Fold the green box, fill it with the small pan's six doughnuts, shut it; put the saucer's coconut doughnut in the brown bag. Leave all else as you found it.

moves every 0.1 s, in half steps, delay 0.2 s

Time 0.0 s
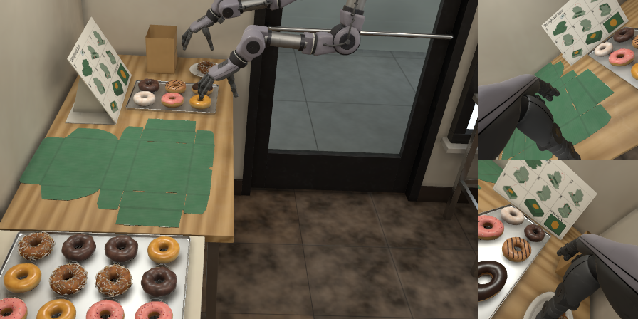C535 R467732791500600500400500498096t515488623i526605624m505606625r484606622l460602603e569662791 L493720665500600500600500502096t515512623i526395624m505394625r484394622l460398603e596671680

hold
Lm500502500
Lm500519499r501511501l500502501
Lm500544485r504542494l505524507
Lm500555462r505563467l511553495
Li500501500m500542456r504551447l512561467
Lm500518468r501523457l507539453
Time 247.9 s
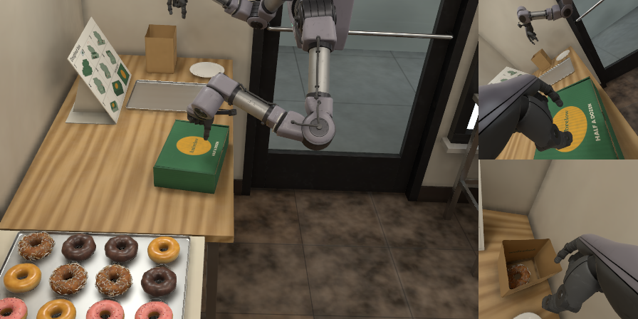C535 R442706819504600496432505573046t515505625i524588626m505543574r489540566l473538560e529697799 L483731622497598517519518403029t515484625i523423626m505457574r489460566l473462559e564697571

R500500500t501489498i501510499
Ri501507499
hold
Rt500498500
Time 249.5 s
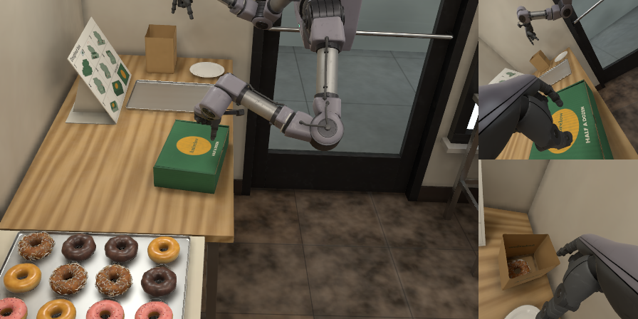C535 R454706819504600496432505573071t515488623i526604625m505543574r489540566l473538560e544697799 L495731622497598517519517403029t515484625i523423626m505457574r489460566l473462559e580697572

B456500500
B471501500
B486501500
hold
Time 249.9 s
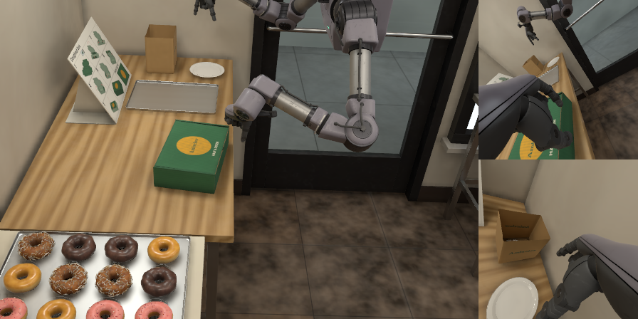C535 R477707820504600496432506573071t515488623i526604625m505543574r489540566l473538560e564697800 L517731623497598517519517403029t515484625i523423626m505457574r489460566l473462559e599697572

hold
hold
hold
hold
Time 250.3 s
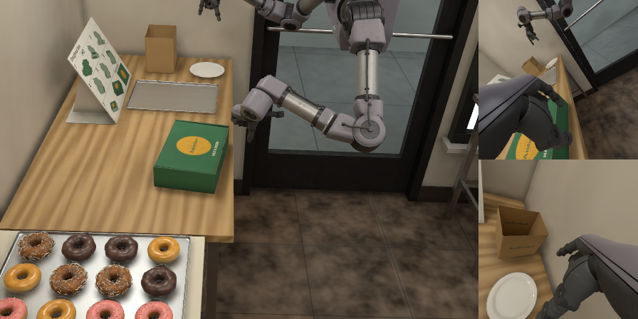C535 R477706819504600496432505573071t515488623i526604625m505543574r489540566l473538560e564697799 L518731623496598517519518403029t515484625i523423626m505457574r489460566l473462559e599697572

hold
hold
hold
hold
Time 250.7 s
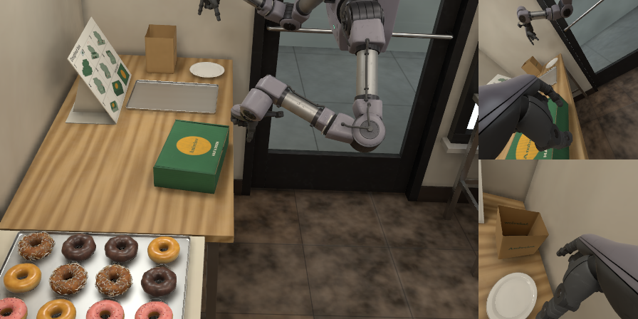C535 R477706819504600496432505573071t515488623i526604625m505543574r489540566l473538560e564697799 L518731623497598517519518403029t515484625i523423626m505457574r489460566l473462559e599697572

hold
hold
hold
hold
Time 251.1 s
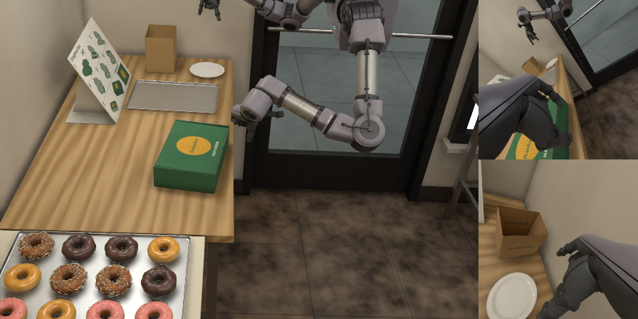C535 R477706819504600496432505573071t515488623i526604625m505543574r489540566l473538560e564697799 L518731623497598517519517403029t515484625i523423626m505457574r489460566l473462559e599697572

hold
hold
hold
hold
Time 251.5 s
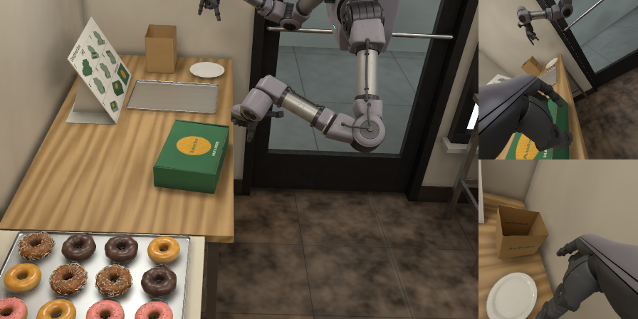C535 R477706819504600496432505573071t515488623i526604625m505543574r489540566l473538560e564697799 L518731623497598517519517403029t515484625i523423626m505457574r489460566l473462559e599697572

done
